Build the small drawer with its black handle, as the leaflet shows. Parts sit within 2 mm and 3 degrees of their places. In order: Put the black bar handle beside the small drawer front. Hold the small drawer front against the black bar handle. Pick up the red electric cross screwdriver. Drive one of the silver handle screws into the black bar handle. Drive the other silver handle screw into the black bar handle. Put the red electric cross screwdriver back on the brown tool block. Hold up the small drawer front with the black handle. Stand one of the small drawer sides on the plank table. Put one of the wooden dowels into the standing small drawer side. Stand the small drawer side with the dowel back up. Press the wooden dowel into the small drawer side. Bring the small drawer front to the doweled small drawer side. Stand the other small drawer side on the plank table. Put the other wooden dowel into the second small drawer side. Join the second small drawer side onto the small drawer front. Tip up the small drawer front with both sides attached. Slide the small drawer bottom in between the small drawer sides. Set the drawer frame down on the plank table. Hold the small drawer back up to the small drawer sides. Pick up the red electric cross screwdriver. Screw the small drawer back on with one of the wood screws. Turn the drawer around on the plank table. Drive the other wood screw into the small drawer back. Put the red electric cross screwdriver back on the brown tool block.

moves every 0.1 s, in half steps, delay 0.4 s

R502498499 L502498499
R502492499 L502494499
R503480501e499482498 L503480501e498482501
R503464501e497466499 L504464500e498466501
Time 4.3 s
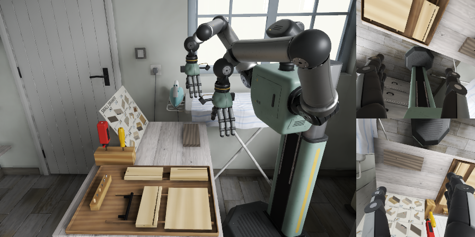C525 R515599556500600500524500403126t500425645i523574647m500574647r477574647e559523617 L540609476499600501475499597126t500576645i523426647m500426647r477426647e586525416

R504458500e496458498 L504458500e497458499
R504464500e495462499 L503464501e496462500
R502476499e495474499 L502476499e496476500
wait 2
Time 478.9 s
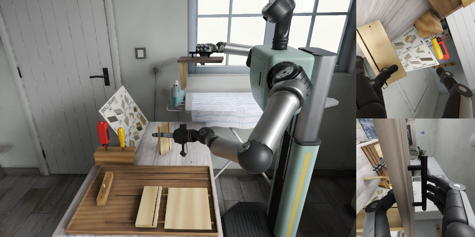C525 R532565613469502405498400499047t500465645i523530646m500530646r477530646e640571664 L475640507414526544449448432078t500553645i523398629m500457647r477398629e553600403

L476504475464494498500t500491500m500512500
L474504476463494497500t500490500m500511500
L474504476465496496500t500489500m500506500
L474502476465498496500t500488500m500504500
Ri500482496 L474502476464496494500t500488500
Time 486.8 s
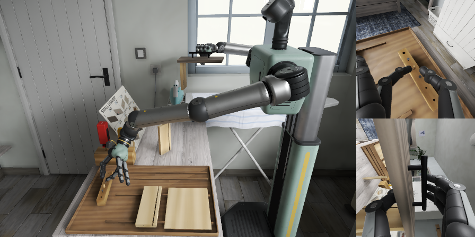C525 R532565613469502405498400499047t500465645i523530646m500530646r477530646e640571663 L420661456460564435415500552015t500517645i523398630m500484646r477397629e520591469

L501510490503500501500
L499504491
L500500493
hold
L505498497
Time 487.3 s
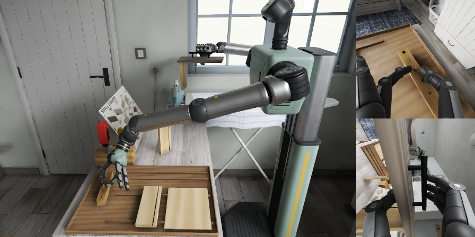C525 R532565613469502405498400499047t500465645i523530646m500530646r477530646e640571663 L419666453460566436415500552015t500517645i523398630m500484646r477397629e520593471

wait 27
L506500499
hold
L505502497
L507502496
hold
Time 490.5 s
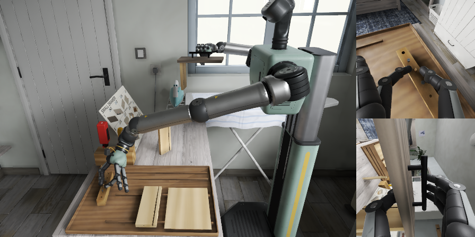C525 R532565613469502405498400499047t500465645i523530646m500530646r477530646e640571663 L419666453460566436415499552015t500517645i523398630m500484646r477397629e521593472

L505502497500500500500
Lm500498501
hold
hold
Lm500498501
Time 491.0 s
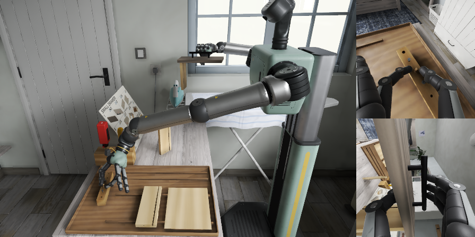C525 R532565613469501405498400499047t500465645i523530646m500530646r477530646e640571663 L419667453460565436415499552014t500517645i523398630m500485646r477397629e521593472

hold
hold
Lm500497501
hold
hold
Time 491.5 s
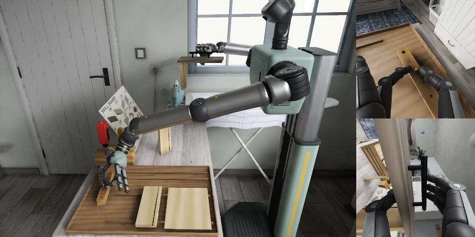C525 R532565613468501405498400499047t500465645i523530646m500530646r477530646e640571663 L419667453460565436415499552015t500517645i523398630m500485646r477397629e521593473

hold
hold
Lm500497502
Rt500538486
hold
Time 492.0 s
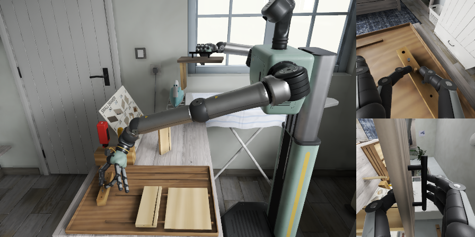C525 R532565613469501405498400499047t500465645i523530646m500530646r477530646e640571663 L419667453460565436415499552015t500517645i523398630m500485646r477397629e521593473

hold
Lm500496501
hold
hold
hold
